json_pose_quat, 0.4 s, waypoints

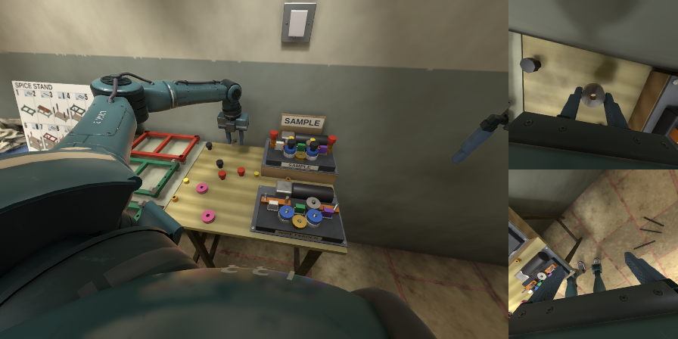R 546 -194 263, 0 0 -100, 0 -100 0, 110. L 535 456 71, 7 4 -100, 43 -90 0, 40. Base. Camera 96 48 479, 59 42 -69, 58 -81 0
{"right": {"position": [0.546, -0.194, 0.263], "rotation": [0.000, 1.000, 0.000, 0.001], "gripper": 0.110}, "left": {"position": [0.535, 0.456, 0.071], "rotation": [0.010, -0.974, -0.222, -0.037], "gripper": 0.040}, "base": [0.000, 0.000, 0.000]}

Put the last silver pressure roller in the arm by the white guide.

{"left": {"position": [0.475, 0.317, 0.130], "rotation": [0.009, -0.974, -0.223, -0.034], "gripper": 0.037}}
